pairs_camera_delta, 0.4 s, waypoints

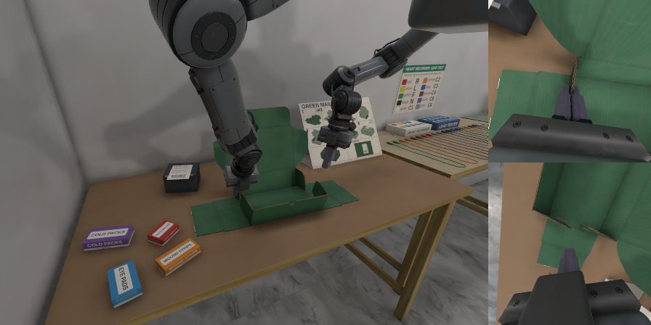R 280 6 798, -16 92 35, -75 -35 56, 0. L -21 93 776, -12 59 80, 96 -12 23, 7. Base. Camera 461, -1 -91 -41

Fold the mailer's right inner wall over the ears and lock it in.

R: position x=+74 y=+14 z=+46 rotation rx=+4.4 ry=-35.3 rz=-23.4 grip=+1 | L: position x=+1 y=+2 z=+1 rotation rx=-0.2 ry=+0.0 rz=+0.0 grip=-2 | base forward=+0 left=+0 turn_left=+0.0
